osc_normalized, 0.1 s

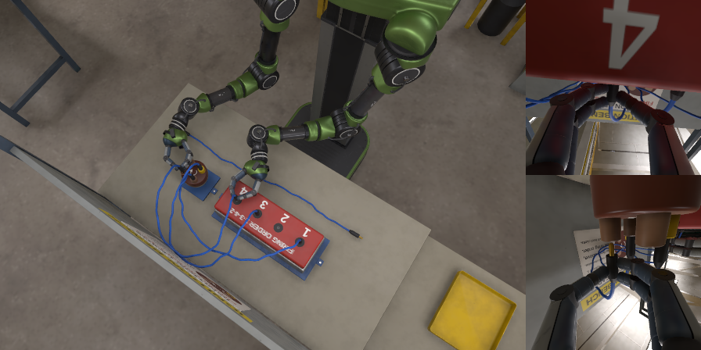R 662 -259 1013, 66 75 -1, -75 66 -4, 9, tips 0 -14 144, 12 12 145, -12 11 145. L 635 -19 1014, 100 0 2, 0 100 -1, 8, tips 0 11 144, 12 -14 146, -12 -13 146. Base. Camera 839 330 2313, -23 -23 -95, -57 82 -6

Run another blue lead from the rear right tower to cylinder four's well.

[0.000, 0.000, -0.021, 0.000, 0.000, 0.000, 1.00, 0.000, 0.000, 0.000, 0.000, 0.000, 0.000, 0.000, 0.000, 0.000, 0.000, 0.000, -0.017, 0.000, 0.000, 0.000, 1.00, 0.000, 0.000, 0.000, 0.000, 0.000, 0.000, 0.000, 0.000, 0.000, 0.000, 0.000, 0.000]
